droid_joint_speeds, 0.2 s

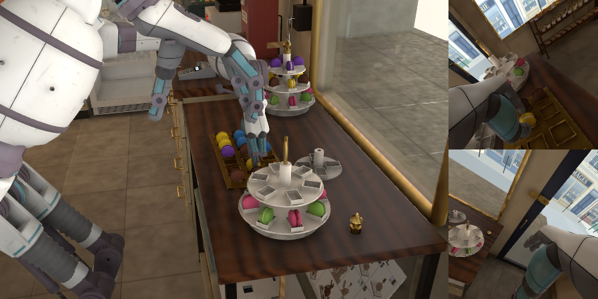R joints 56 80 23 114 87 -107 20, 503 -548 1303, -1 0 -100, 100 1 -1, 119, tips 21 -14 152, 30 130 154, 6 130 155. L joints 108 43 -89 113 88 -51 -13, 622 -13 913, 0 0 -100, -16 99 0, 10, tips 21 -37 153, 23 -80 154, 8 -54 92. Torso joints 427. Base. Camera 532 -1166 1563, 0 88 -47, 100 -2 -4

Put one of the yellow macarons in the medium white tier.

[0.00, -0.01, 0.01, 0.00, 0.00, -0.01, 0.00, 0.00, 0.000, 0.000, 0.000, 0.000, 0.000, 0.000, 0.000, 0.000, 0.000, -0.01, -0.01, -0.03, -0.01, -0.02, 0.03, -0.01, 0.88, 0.000, 0.000, 0.000, 0.000, 0.000, 0.000, 0.000, 0.000, 0.000, 0.001, 0.000, 0.000, 0.00]
